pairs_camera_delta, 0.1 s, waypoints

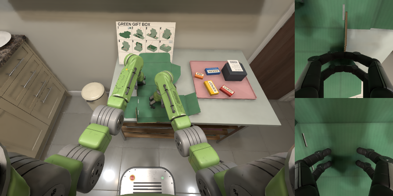R 81 46 871, -1 54 84, -100 4 -3, 61, tips 18 -38 140, 18 39 140, -18 38 140, -18 -39 140. L -67 -97 892, 0 29 96, -100 3 -1, 0, tips 18 4 129, 18 -5 129, -18 -5 129, -18 5 129. Base. Head 0 57. Camera 768, 0 -54 -84

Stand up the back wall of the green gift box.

R: position x=+2 y=+16 z=+14 rotation rx=-1.6 ry=+0.1 rz=-0.6 grip=-3 thumb thumb_x=+1 thumb_y=+1 thumb_z=+0 index index_x=+0 index_y=-3 index_z=+2 middle middle_x=+0 middle_y=+6 middle_z=+3 ring ring_x=+0 ring_y=-4 ring_z=+3 | L: position x=+0 y=+34 z=-22 rotation rx=-0.8 ry=-0.1 rz=+0.1 thumb thumb_x=+0 thumb_y=-16 thumb_z=-13 index index_x=+0 index_y=+25 index_z=-21 middle middle_x=+0 middle_y=+26 middle_z=-20 ring ring_x=+0 ring_y=-26 ring_z=-20 | base forward=+0 left=+1 turn_left=+0.0 | head pan=+0.1 tilt=-0.2
